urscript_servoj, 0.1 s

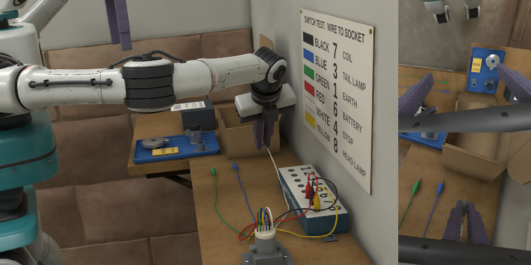R joints 90 40 -96 66 -63 64 -64, 619 -180 86, 16 50 -85, 98 -15 9, 11. L joints 127 16 -83 91 -53 105 -97, 342 26 351, 0 0 -100, 0 100 0, 128. Torso joints 361. Camera 135 -1183 507, 29 90 -33, 94 -34 -10
servoj([1.5699, 0.6894, -1.6745, 1.1479, -1.0911, 1.1159, -1.1127]) # right
rq_move(234) # right
servoj([2.2212, 0.2825, -1.4423, 1.5951, -0.9164, 1.8288, -1.6988]) # left
rq_move(0) # left
set_torso([0.361])

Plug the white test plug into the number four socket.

servoj([1.6754, 0.6816, -1.7193, 1.1776, -1.1806, 1.2164, -1.0947]) # right
rq_move(255) # right
